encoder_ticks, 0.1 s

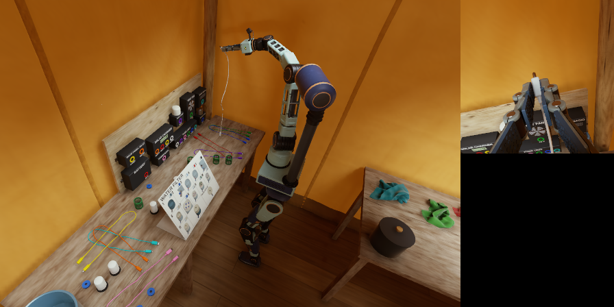R joints 64 9 16 82 65 53 -77, 574 -328 710, 95 4 -32, 5 -100 1, 12. Torso joints 428. Base. Camera -82 1138 1271, 26 -70 -67, -90 -42 9
2775,2153,2226,2983,2782,2652,1173,12,428,0,0,2048

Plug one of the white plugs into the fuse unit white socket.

2771,2137,2214,3062,2753,2638,1148,0,428,0,0,2048
